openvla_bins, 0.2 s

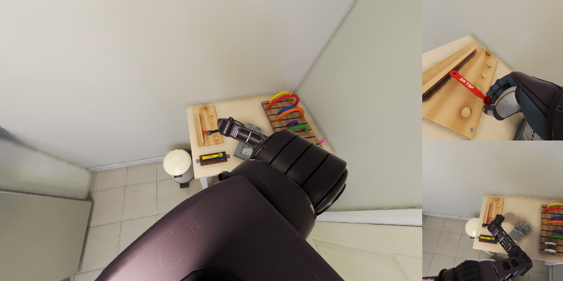R 51 -55 778, 0 47 88, -5 -88 47, 12, tips 13 25 104, 20 53 105, 6 45 105, -8 35 51, -17 31 48. Base. Head -40 62. Camera 704, 0 -47 -88

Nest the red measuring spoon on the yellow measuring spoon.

128 141 103 128 124 124 0 128 128 128 128 128 128 128 128 128 128 128 128 128 128 128 128 128 128 128 128
